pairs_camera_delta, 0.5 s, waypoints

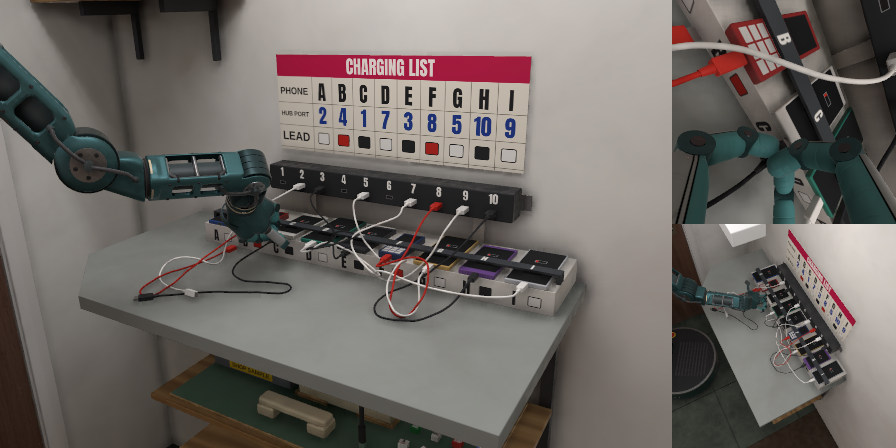R -123 22 1280, 39 37 84, 90 -36 -25, 7, tips 0 -14 138, -5 -3 128, -13 8 136. Base. Camera 491, -3 -94 -33

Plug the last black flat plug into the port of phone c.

position x=+2 y=-2 z=+0 rotation rx=-0.8 ry=-4.1 rz=+6.8 grip=-7 thumb thumb_x=+0 thumb_y=+11 thumb_z=-8 index index_x=+0 index_y=+0 index_z=+1 middle middle_x=+15 middle_y=-8 middle_z=-11 | base forward=+0 left=+0 turn_left=+0.0
